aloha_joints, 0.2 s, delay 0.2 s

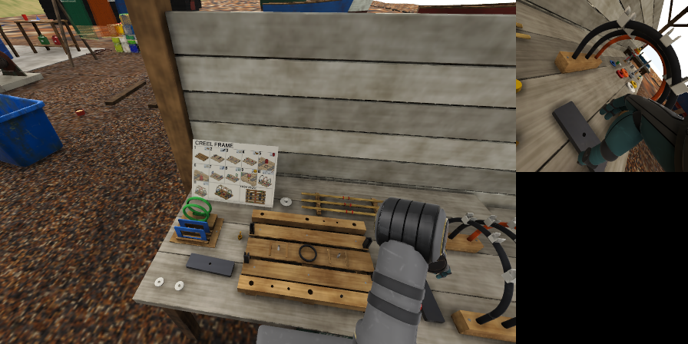R joints 8 44 -33 108 -33 10 82, 402 -335 110, 0 0 -100, 18 -98 0, 67, tips 13 -1 104, 18 79 106, 3 79 105. Torso joints 571. Base. Camera 24 170 812, 75 10 -65, 13 -99 0
[0.145, 0.763, -0.580, 1.887, -0.570, 0.175, 1.430, 0.83, 0.013, -0.001, 0.104, 0.018, 0.079, 0.106, 0.003, 0.079, 0.105, 0.571, 0.000, 0.000, 0.000]

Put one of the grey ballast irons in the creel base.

[0.199, 1.017, -0.591, 1.745, -0.459, 0.168, 1.551, 0.84, 0.013, -0.001, 0.104, 0.018, 0.079, 0.106, 0.003, 0.079, 0.105, 0.571, 0.000, 0.000, 0.000]
